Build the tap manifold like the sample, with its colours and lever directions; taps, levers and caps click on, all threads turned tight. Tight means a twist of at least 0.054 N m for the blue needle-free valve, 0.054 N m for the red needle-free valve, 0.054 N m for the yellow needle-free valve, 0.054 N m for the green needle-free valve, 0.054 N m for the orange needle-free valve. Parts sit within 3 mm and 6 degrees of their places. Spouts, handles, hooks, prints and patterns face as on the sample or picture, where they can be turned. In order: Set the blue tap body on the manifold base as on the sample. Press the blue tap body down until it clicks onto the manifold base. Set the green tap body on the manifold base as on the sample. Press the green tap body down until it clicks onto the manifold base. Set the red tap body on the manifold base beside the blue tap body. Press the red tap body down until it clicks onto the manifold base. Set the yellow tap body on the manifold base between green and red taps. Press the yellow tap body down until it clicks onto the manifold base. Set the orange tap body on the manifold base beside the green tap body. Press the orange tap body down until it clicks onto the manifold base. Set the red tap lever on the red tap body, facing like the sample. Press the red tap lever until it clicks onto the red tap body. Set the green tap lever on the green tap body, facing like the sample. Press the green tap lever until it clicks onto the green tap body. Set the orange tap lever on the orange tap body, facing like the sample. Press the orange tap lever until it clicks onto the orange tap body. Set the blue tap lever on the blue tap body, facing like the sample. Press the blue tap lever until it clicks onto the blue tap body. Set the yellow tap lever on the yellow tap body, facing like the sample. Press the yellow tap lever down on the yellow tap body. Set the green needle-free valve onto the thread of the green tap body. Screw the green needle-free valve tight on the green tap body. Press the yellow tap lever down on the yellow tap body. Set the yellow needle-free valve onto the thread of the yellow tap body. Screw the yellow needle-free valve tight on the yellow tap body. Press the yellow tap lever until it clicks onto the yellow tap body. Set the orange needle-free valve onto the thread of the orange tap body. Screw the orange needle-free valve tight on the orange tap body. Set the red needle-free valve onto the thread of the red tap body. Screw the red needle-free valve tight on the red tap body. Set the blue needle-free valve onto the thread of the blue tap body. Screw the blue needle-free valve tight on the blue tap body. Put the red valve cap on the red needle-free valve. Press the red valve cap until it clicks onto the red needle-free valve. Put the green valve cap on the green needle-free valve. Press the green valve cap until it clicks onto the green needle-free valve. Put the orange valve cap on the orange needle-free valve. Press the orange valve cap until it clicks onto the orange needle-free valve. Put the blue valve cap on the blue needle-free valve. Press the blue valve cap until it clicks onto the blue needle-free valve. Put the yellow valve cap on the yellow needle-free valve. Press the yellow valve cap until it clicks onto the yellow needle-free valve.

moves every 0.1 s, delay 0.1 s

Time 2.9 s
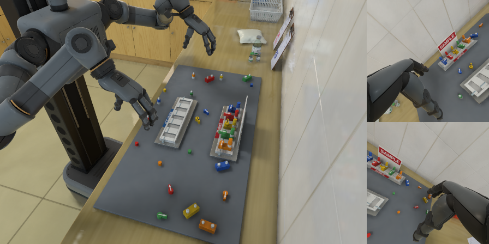C544 R472623381500600500591500458096t517487622i529606624m506607625r482607621e378626365 L521633495500600499409500542096t517513622i529394623m506393625r482393621e475636578

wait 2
Lr501511501
Lr504542495
Lr505563468
Lr504551450
Lr501523457
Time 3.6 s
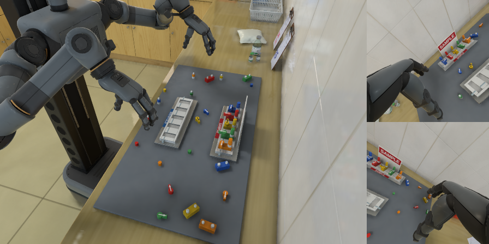C544 R472623381500600500591500458096t517487622i529606624m506607625r482607621e378626365 L521633495500600499409500542096t517513622i529394623m506393625r486437613e475636578

Lr500504479
Lr500501493
Lr500500495
Lr500499496
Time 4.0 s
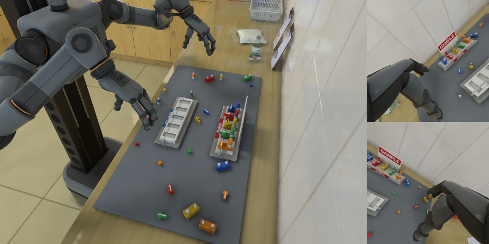C544 R472623381500600500591500458096t517487622i529606624m506607625r482607621e378626365 L521633495500600499409500542096t517513622i529394623m506393625r487461571e475636578

Rr501490501
Rr504458495
Rr505437468
Rr504449449
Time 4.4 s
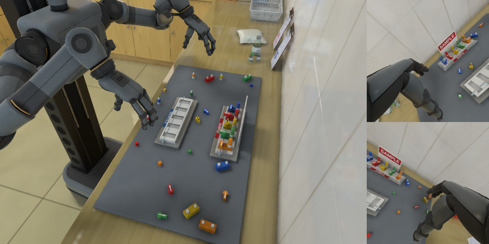C544 R472623381500600500591500458096t517487622i529606624m506607625r484590622e378626365 L521633495500600499409500542096t517513622i529394623m506393625r487460567e475636578

Rr501477454
hold
hold
Rr500500498
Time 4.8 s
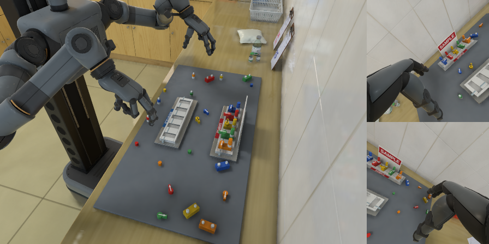C544 R472623381500600500591500458096t517487622i529606624m506607625r487540569e378626365 L521633495500600499409500542096t517513622i529394623m506393625r487460567e475636578

R500498500 L500498500
R500492500e500492500 L500492500e500492500
R500484500e500483500 L500483500e500483500
R499477500e500478500 L500477500e500478500
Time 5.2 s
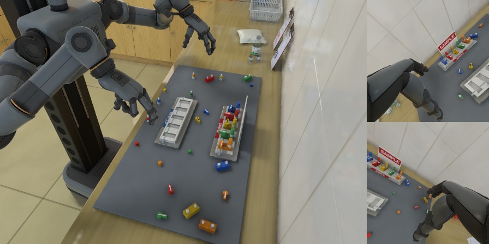C544 R472621381500600500591500458096t517487622i529606624m506607625r487540567e378624365 L521631495500600499409500542096t517513622i529394623m506393625r487460567e475634578

R499473500e502476500 L499473501e502476499
R500475500e502477500 L499476500e501478499
R500477500e501478500 L500477500e501478500
R500480500e500480500 L500480500e500480500
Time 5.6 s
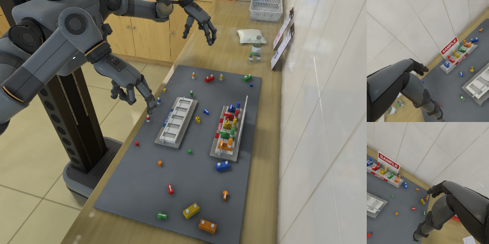C544 R471610381500600500591500458096t517487622i529606624m506607625r487540567e379614365 L521620495500600499409500542096t517513622i529394623m506393625r487460567e476624577

R500481500e500480500 L500481500e500481500
R500481501e500481500 L500482500e499481500
R500482501e499481500 L500482500e499480501
R500486500e497483501 L500486500e497483502
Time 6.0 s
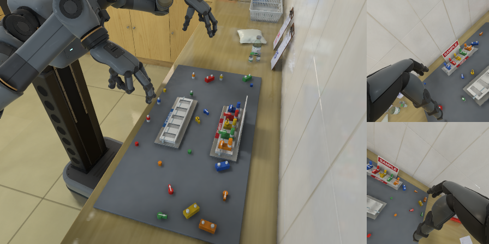C544 R472602381500600500591500458096t517487622i529606624m506607625r487540567e379606365 L521612495500600499409500542096t517513622i529394623m506393625r487460567e476616577

Re497490501 Le498491501
L500499500
hold
hold
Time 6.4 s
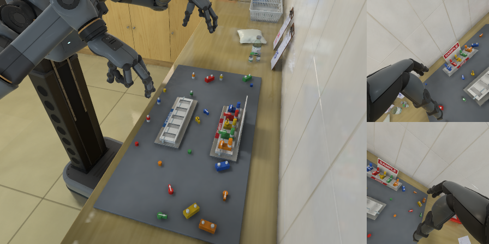C544 R471598381500600500591500458096t517487622i529606623m506607625r487540567e378601365 L521608495500600499409500542096t517513622i529394623m506393625r487460567e475611578

R500499500
hold
B493500503
B479500510
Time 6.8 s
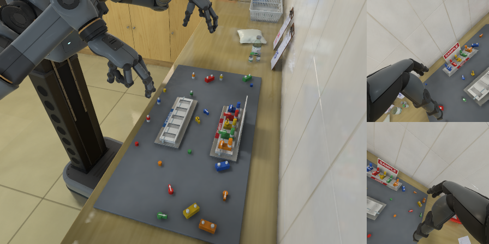C544 R472598381500600500591500458096t517487622i529606623m506607625r487540567e378601365 L521608495500600499409500542096t517513622i529394623m506393625r487460567e475611578

B463499518
B452499524
R493495505 L493496505 B445499525
B444499524
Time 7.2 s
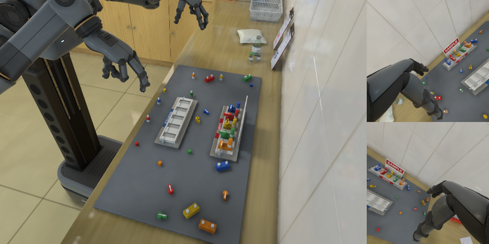C544 R465599390500600500592500462096t517487622i529606623m506607625r487540567e371601370 L509609507500600500407500538096t517513622i529394623m506393625r487460567e459611587

R501501499 L500500499 B449499523
B460499519
R504502497 L504502497 B473500512
hold
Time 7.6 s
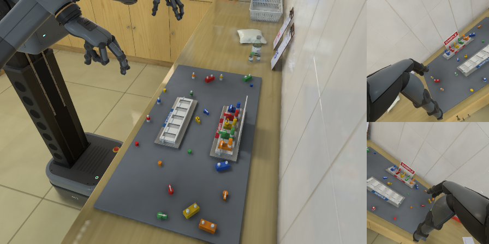C544 R450598406501600499595499468096t517487622i529606623m506607625r487540567e360601379 L486608525501600499405501531096t517513622i529394623m506393625r487460567e432611601

B499500495
R504503498 B501500488
B500500479
R497499500 B500500471
